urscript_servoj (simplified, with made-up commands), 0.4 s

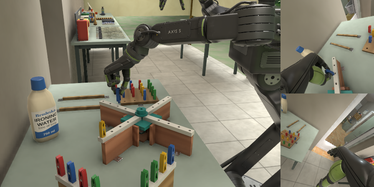R joints 100 80 -46 114 -87 108 -148, 352 -383 383, 0 0 -100, 100 0 0, 96, tips 15 -12 123, 21 106 124, 4 106 125, -13 107 122, -28 104 102. L joints 107 50 -114 89 84 -45 29, 595 255 146, 1 -1 -100, -96 26 -1, 0, tips 15 -36 124, 16 -56 125, 7 -44 64, -10 -42 56, -22 -42 51. Torso joints 426. Base. Camera 506 1062 464, 1 -93 -38, -100 -2 0
right: servoj([1.7502, 1.4023, -0.8064, 1.9859, -1.5136, 1.8800, -2.5768])
right: rq_move(0)
right: set_thumb([0.015, -0.012, 0.123])
right: set_index([0.021, 0.106, 0.124])
right: set_middle([0.004, 0.106, 0.125])
right: set_ring([-0.013, 0.107, 0.122])
right: set_little([-0.028, 0.104, 0.102])
left: servoj([1.8703, 0.8794, -1.9928, 1.5605, 1.4656, -0.7839, 0.5040])
left: rq_move(255)
left: set_thumb([0.015, -0.036, 0.124])
left: set_index([0.016, -0.056, 0.125])
left: set_middle([0.007, -0.044, 0.064])
left: set_ring([-0.010, -0.042, 0.056])
left: set_little([-0.022, -0.042, 0.051])
set_torso([0.426])
set_base([0.000, 0.000, 0.0000])

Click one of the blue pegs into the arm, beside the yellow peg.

right: servoj([1.7501, 1.4012, -0.8068, 1.9858, -1.5147, 1.8804, -2.5768])
left: servoj([1.7293, 1.0174, -1.7875, 1.2298, 1.9416, -0.9173, -0.4521])
left: set_thumb([0.016, -0.052, 0.119])
left: set_index([0.019, -0.041, 0.119])
left: set_middle([0.007, -0.044, 0.063])
left: set_little([-0.021, -0.041, 0.051])
set_base([0.000, 0.000, -0.0004])
